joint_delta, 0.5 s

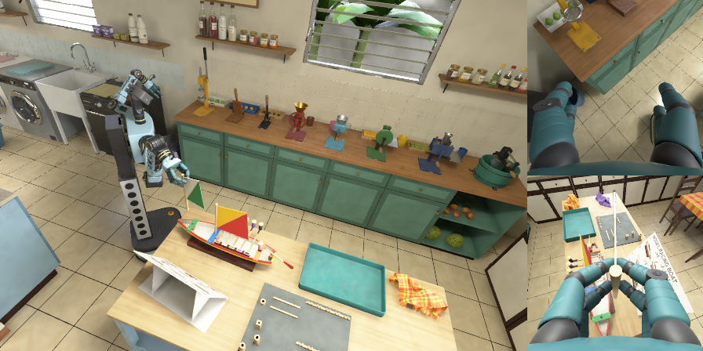R joints -26 80 108 85 -147 110 -91, 181 -766 521, 39 -70 -59, -87 -50 1, 0, tips 19 -6 130, 19 7 130, -19 12 131, -19 -11 131. L joints 99 132 -57 104 -75 93 -111, 232 614 395, 62 10 -78, 7 -99 -7, 112, tips 19 66 131, 19 -66 131, -19 -66 131, -19 66 131. Torso joints 702. Base. Camera 52 -1766 1358, 37 69 -62, 91 -41 8

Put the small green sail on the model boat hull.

R500500500498500499499500t500512494i500481489m500478489r500524487 L501501501502500500501500 B538538479
